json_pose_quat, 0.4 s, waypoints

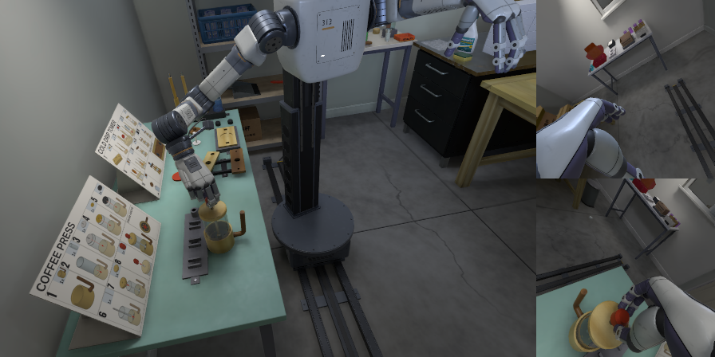R 339 -563 197, -1 0 -100, 97 22 -1, 19, tips 16 30 124, 24 66 125, 6 63 124, -9 40 61, -21 39 55. L 609 -12 544, 0 0 -100, -100 0 0, 96, tips 15 12 123, 21 -106 124, 4 -106 125, -13 -107 122, -28 -104 102. Base. Camera 1015 -647 776, -72 29 -63, 43 90 -8
{"right": {"position": [0.339, -0.563, 0.197], "rotation": [0.002, -0.623, -0.782, 0.002], "gripper": 0.019, "thumb": [0.016, 0.030, 0.124], "index": [0.024, 0.066, 0.125], "middle": [0.006, 0.063, 0.124], "ring": [-0.009, 0.040, 0.061], "little": [-0.021, 0.039, 0.055]}, "left": {"position": [0.609, -0.012, 0.544], "rotation": [0.001, 0.707, -0.707, 0.000], "gripper": 0.096, "thumb": [0.015, 0.012, 0.123], "index": [0.021, -0.106, 0.124], "middle": [0.004, -0.106, 0.125], "ring": [-0.013, -0.107, 0.122], "little": [-0.028, -0.104, 0.102]}, "base": [0.000, 0.000, 0.000]}

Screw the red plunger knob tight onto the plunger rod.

{"right": {"position": [0.338, -0.563, 0.193], "rotation": [0.002, -0.900, -0.436, 0.001], "gripper": 0.005, "thumb": [0.018, 0.056, 0.114], "index": [0.022, 0.053, 0.121], "middle": [0.005, 0.050, 0.119], "ring": [-0.009, 0.040, 0.057], "little": [-0.021, 0.039, 0.053]}, "left": {"position": [0.610, -0.013, 0.544], "rotation": [0.000, 0.707, -0.707, 0.000]}}
